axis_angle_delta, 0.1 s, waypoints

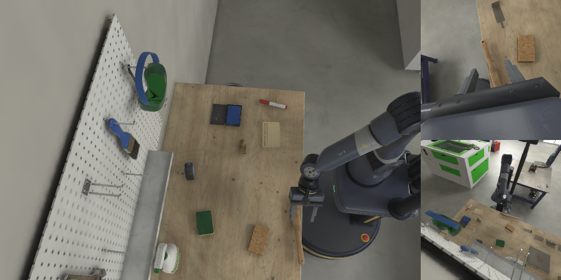R 331 249 1066, 0 61 -79, 100 6 4, 62. Camera 556 498 2298, 11 -39 -91, -99 -13 -7

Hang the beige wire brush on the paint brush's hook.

position: -0.7 0.5 -3.4; rotation: -0.45 0.39 0.80 5.0
